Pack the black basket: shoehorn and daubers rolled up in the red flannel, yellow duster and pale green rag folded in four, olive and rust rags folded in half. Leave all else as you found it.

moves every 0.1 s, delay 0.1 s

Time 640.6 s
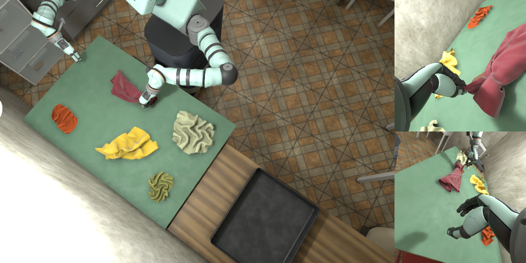C576 R346787413500600500567500426040t513513605i518566605m503566605e328771496 L438794352500600500571501571000t510463604i518463604m504463605e530749371

L518494489
L518494489
L517493488
L517493488
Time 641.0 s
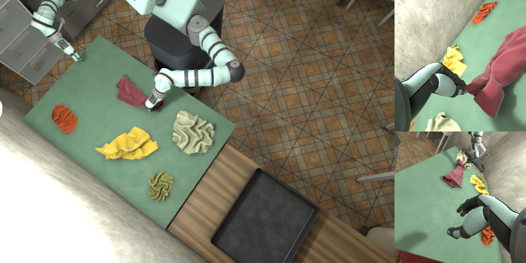C576 R346787413500600500567500426040t513513605i518566605m503566605e328771496 L445793347500600500571500571000t510463604i518463604m504463605e537749374

L517493489
L518493489
L518492489
L517491489
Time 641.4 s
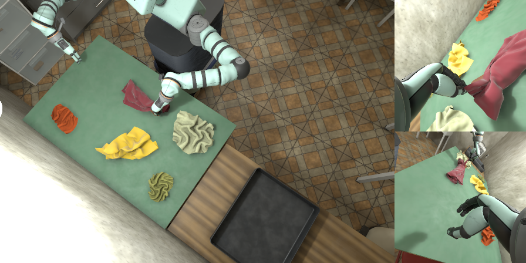C576 R346787413500600500567500426040t513513605i518566605m503566605e328771496 L452790342500600500571500571000t510463604i518463604m504463605e542750378

L516490489
L516489489
L515489490
L516489490
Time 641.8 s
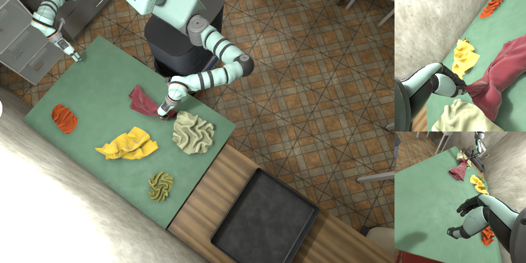C576 R346787413500600500567500426040t513513605i518566605m503566605e328771496 L459787337500600500571500571000t510463604i518463604m504463605e546750381

L515488490
L514485491
L511482493499500500500
L506480497498500501500
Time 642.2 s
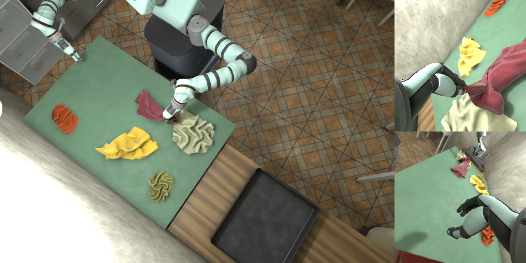C576 R346787413500600500567500426040t513513605i518566605m503566605e328771496 L465781332500600500571500571000t510463604i518463604m504463605e548749383

L502478500498500502500
L499477503498500502500
L497477504498500502500
L496479504498500502500
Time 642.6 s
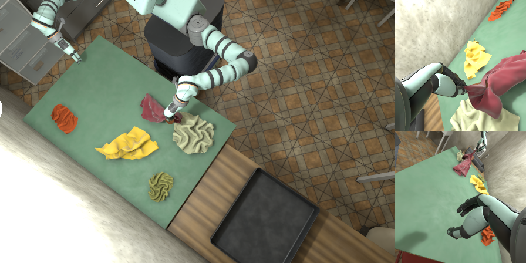C576 R346787413500600500567500426040t513513605i518566605m503566605e328771496 L466772332497600497571504571000t510463604i518463604m504463605e547748383

L496481504498500502500
L498488503
hold
hold
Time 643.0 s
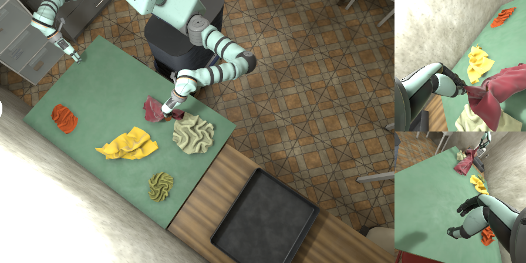C576 R346787413500600500567500426040t513513605i518566605m503566605e328771496 L464766333495600495570507571000t510463604i518463604m504463605e547748382

hold
hold
hold
L500498502
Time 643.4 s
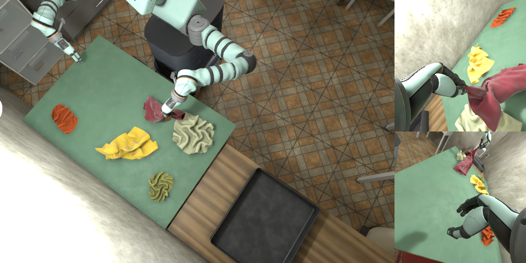C576 R346787413500600500567500426040t513513605i518566605m503566605e328771496 L464767333495600495570507571000t510463604i518463604m504463605e547748382

hold
hold
hold
L498492503499500501500
L495485505498500502500
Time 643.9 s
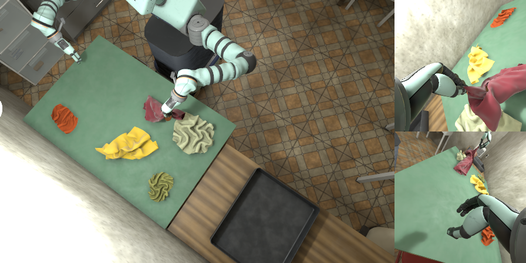C576 R346787413500600500567500426040t513513605i518566605m503566605e328771496 L464766333494600494570508571000t510463604i518463604m504463605e546748382

L494483507497500503500
L494483507497500503500
L494483506497500503500
L494484506498500503500
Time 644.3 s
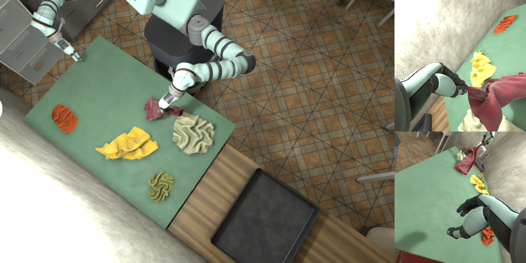C576 R346787413500600500567500426040t513513605i518566605m503566605e328771496 L461759335490599490570514570000t510463604i518463604m504463605e545747382

L494484506498500503500e495495498
L495483506497500503500e495494498
L495483506497500502500
L495485506498500502500
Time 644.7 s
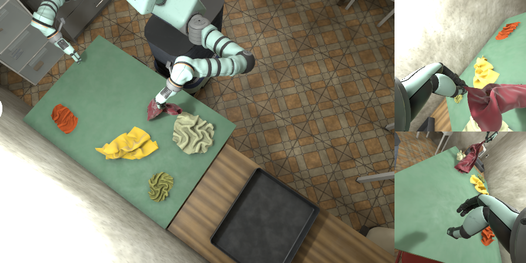C576 R346787413500600500567500426040t513513605i518566605m503566605e328771496 L458752337487598486569519570000t510463604i518463604m504463605e544745381

L496490504499500502500
hold
hold
hold
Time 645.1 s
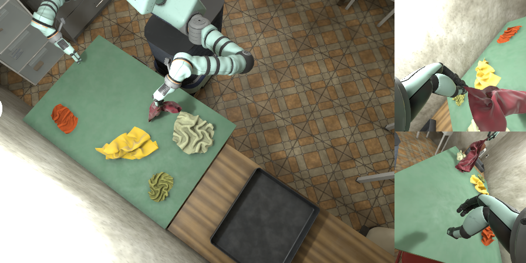C576 R346787413500600500567500426040t513513605i518566605m503566605e328771496 L457750338485598485569521569000t510463604i518463604m504463605e543745381

hold
hold
hold
L500494502499500501500
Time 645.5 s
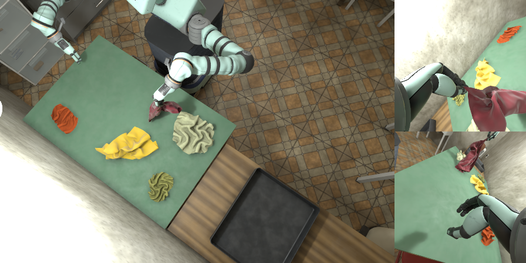C576 R346787413500600500567500426040t513513605i518566605m503566605e328771496 L457750338485598485569521569000t510463604i518463604m504463605e544745381

L498490503498500502500
L497488504497500502500
L497488504497500503500
L498488504497500503500
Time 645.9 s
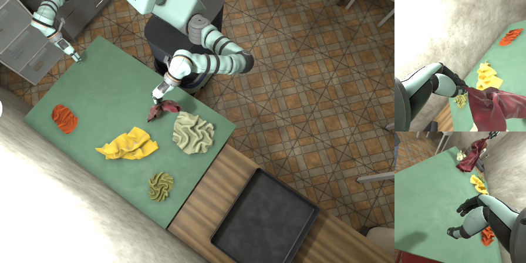C576 R346787413500600500567500426040t513513605i518566605m503566605e328771496 L456746339482597482568526569000t510463604i518463604m504463605e543744381

L498488504497500503500
L497488504498500502500
L497489504498500502500
hold
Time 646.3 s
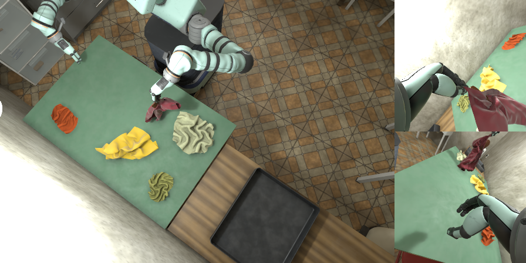C576 R346787413500600500567500426040t513513605i518566605m503566605e328771496 L454742340479595478567530568000t510463604i518463604m504463605e542744381

L500497502
hold
hold
hold
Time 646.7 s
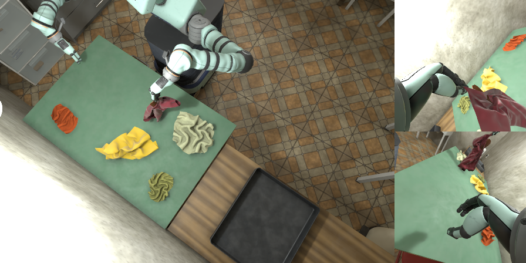C576 R346787413500600500567500426040t513513605i518566605m503566605e328771496 L454742340478595478567531567000t510463604i518463604m504463605e542744381

hold
hold
hold
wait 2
L491498507500501500500
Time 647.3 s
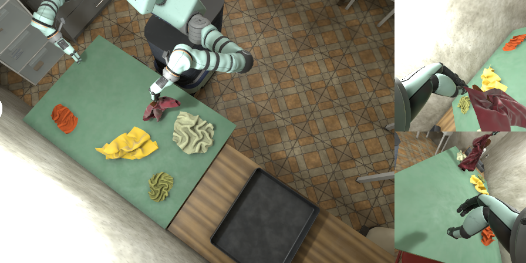C576 R346787413500600500567500426040t513513605i518566605m503566605e328771496 L454742340478595478567531567000t510463604i518463604m504463605e542744381

L482497512
R500499501 L478497514500501500500
L477498515500502501500
L477498516500502501500e484492494
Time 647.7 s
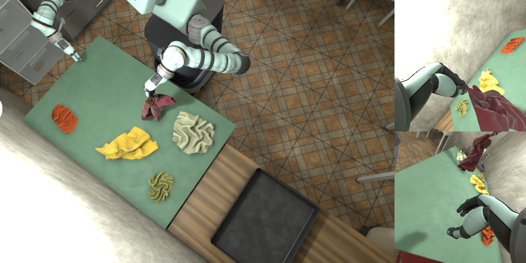C576 R346787413500600500567500426040t513513605i518566605m503566605e328771496 L446741345478595478568531566000t510463604i518463604m504463605e537742377

L478497516500502500500
L478497515500502500500
L477497515
L478498515500502501500
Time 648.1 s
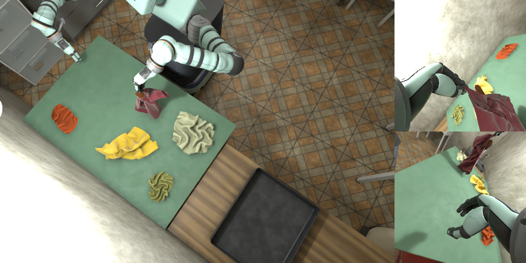C576 R346787413500600500567500426040t513513605i518566605m503566605e328771496 L436741351478595479570531564000t510463604i518463604m503463605e529738375

L478498515
L478498515500502500500
L477498515
L477498515500501500500
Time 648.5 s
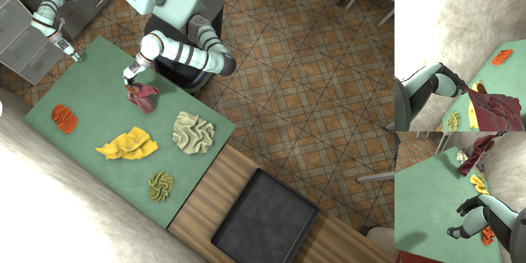C576 R346787413500600500567500426040t513513605i518566605m503566605e328771496 L425741357477595480572531563000t510463604i518463604m503463605e520735373

L478498515500502501500
L479499515
L479499515
L478498515500501500500
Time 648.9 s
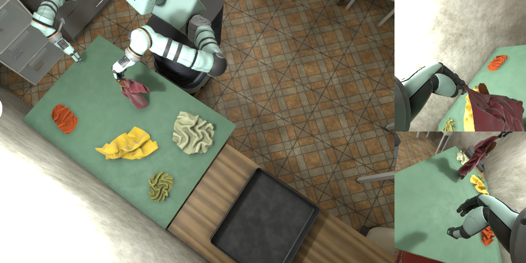C576 R346787413500600500567500426040t513513605i518566605m503566605e328771496 L415741363476595480573531561000t510463604i518463604m503463605e511732372

L478498515500502500500
L478499515
L479499515500501501500
L479499515499502501500e477494503
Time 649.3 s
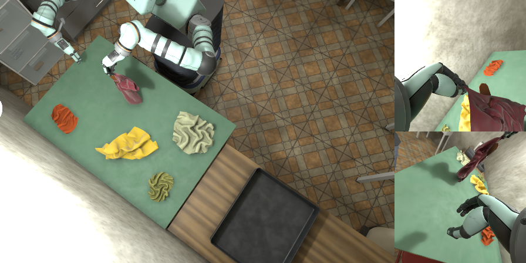C576 R346787413500600500567500426040t513513605i518566605m503566605e328771496 L405741370476595481574531560000t510463604i518463604m503463605e500729373

L479499515
L478499515500501500500
L478499515500501500500
L479501514500502501500
